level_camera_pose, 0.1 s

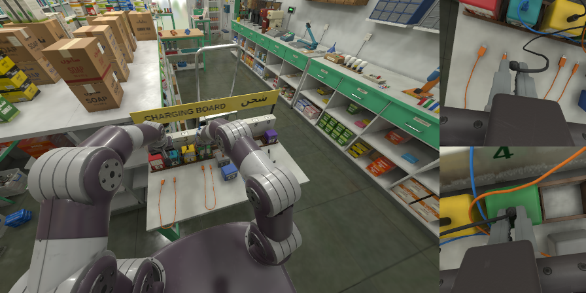R -96 646 595, -15 85 50, 96 -1 29, 11. L -256 540 442, -14 93 34, 93 1 36, 10. Base. Camera 774, 0 74 67, 100 0 0
R476662399485585550596499529011 L436635360486593534593501536010 B500500500

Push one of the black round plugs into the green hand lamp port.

R476664399485586549596499530000 L436635361486593534593501536000
